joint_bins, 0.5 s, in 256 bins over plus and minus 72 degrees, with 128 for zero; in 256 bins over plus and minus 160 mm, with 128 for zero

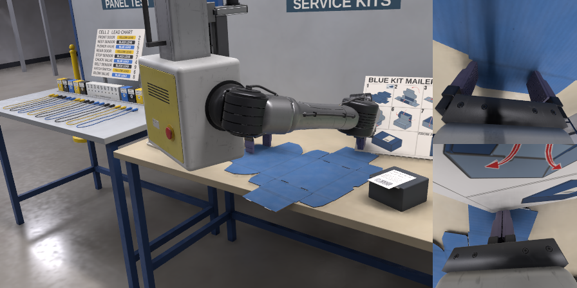R joints 77 6 -88 53 75 -69 17, 684 -3 840, 21 13 -97, 51 -86 0, 0. L joints 76 60 -99 121 75 -76 -11, 407 273 820, -3 -1 -100, -96 -28 3, 94. Torso joints 279. Base. Camera -487 -1092 1416, 43 84 -33, 87 -48 -7

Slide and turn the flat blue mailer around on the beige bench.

128 128 128 128 128 128 128 14 129 129 128 126 131 128 121 255 128 128 128 128
